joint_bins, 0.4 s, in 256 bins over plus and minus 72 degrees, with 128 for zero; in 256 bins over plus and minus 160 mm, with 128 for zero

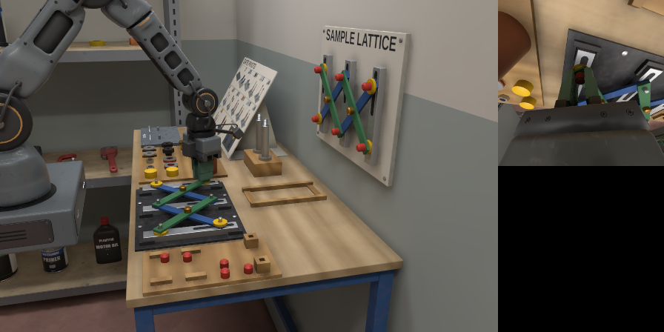R joints -12 32 113 0 35 -10, 470 89 45, 0 0 -100, 38 -92 0, 15. Torso joints 476. Base. Camera 298 -921 440, 26 90 -34, 96 -28 0

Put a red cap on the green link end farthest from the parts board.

128 128 128 128 128 128 81 128 128 128 128
